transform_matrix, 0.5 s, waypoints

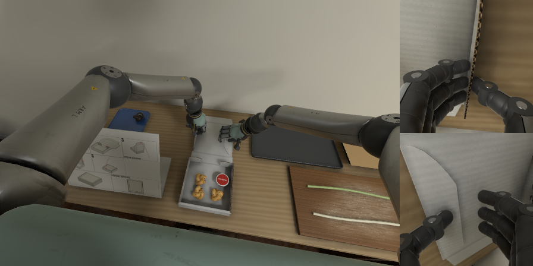R 616 -49 34, 18 48 -86, 0 88 48, 30, tips 0 -26 142, 23 23 146, 0 22 147, -23 22 147. L 648 102 39, 15 -4 -99, 0 100 -4, 0, tips 0 12 142, 23 -4 143, 0 -4 144, -23 -4 145. Base. Head 9 54. Camera 126 10 748, 57 9 -81, 15 -99 0
right matrix: -0.984 -0.001 0.180 0.616 0.086 0.875 0.476 -0.049 -0.158 0.484 -0.861 0.034; gripper: 0.030; thumb: 0.000 -0.026 0.142; index: 0.023 0.023 0.146; middle: 0.000 0.022 0.147; ring: -0.023 0.022 0.147
left matrix: -0.989 0.002 0.150 0.648 -0.004 0.999 -0.038 0.102 -0.150 -0.038 -0.988 0.039; gripper: 0.000; thumb: 0.000 0.012 0.142; index: 0.023 -0.004 0.143; middle: 0.000 -0.004 0.144; ring: -0.023 -0.004 0.145
base: 0.000 0.000 0.000
head: 0.150 0.950

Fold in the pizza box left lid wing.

right matrix: -0.984 -0.003 0.178 0.615 0.086 0.866 0.492 -0.046 -0.156 0.499 -0.852 0.029; gripper: 0.033; thumb: 0.000 -0.028 0.145; index: 0.023 0.023 0.147; middle: 0.000 0.023 0.147
left matrix: -0.991 0.009 0.131 0.647 -0.005 0.995 -0.100 0.094 -0.131 -0.100 -0.986 0.035; thumb: 0.000 0.013 0.142; index: 0.023 -0.005 0.143; ring: -0.023 -0.005 0.145
